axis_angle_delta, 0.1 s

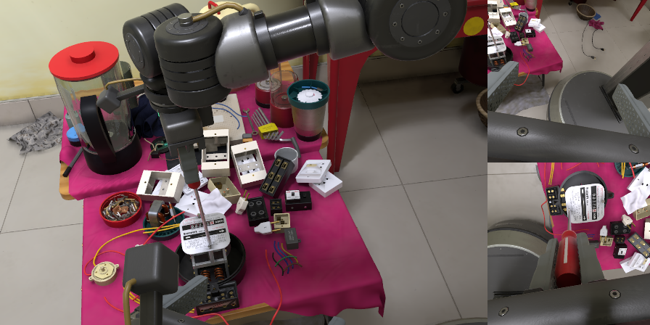R 445 -305 283, 0 0 -100, 20 -98 0, 20. L 369 46 428, -45 -74 -49, -87 50 5, 110. Camera 371 296 808, -1 -75 -66, -99 8 -9

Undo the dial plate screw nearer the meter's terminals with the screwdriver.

right position: 0.0 0.0 0.0; rotation: -0.19 -0.98 0.09 0.1; gripper: 0.0
left position: 0.0 0.0 0.0
